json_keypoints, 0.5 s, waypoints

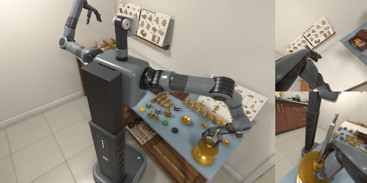R 160 -584 135, -37 -1 -93, 5 100 -3, 44, tips 17 16 124, 26 77 125, 6 77 125, -13 41 66. L 399 548 586, 1 0 -100, -98 20 -1, 96, tips 17 13 122, 29 -106 123, 6 -107 125, -18 -107 121. Base. Camera -556 -464 966, 67 39 -63, 54 -84 5
{"right": {"points": [204.3, -582.7, 247.0, 158.6, -616.0, 136.5, 161.5, -552.3, 134.5], "thumb": [16.6, 16.5, 123.7], "index": [26.2, 76.7, 125.0], "middle": [5.6, 76.8, 124.6], "ring": [-13.1, 40.6, 66.4]}, "left": {"points": [398.3, 548.2, 706.2, 342.1, 559.5, 585.9, 455.8, 536.5, 586.5], "thumb": [16.9, 12.7, 121.9], "index": [29.1, -106.0, 123.5], "middle": [5.6, -106.9, 124.6], "ring": [-18.0, -107.0, 121.0]}, "base": [0.0, 0.0, 0.000]}

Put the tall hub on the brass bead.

{"right": {"points": [245.9, -577.6, 283.4, 200.0, -611.6, 172.9, 203.4, -545.9, 170.8], "thumb": [16.6, 15.5, 123.7], "index": [26.2, 77.7, 125.0], "middle": [5.6, 77.8, 124.6], "ring": [-13.3, 40.6, 65.8]}, "left": {"points": [398.3, 548.4, 706.0, 342.2, 559.7, 585.7, 455.9, 536.7, 586.4]}}
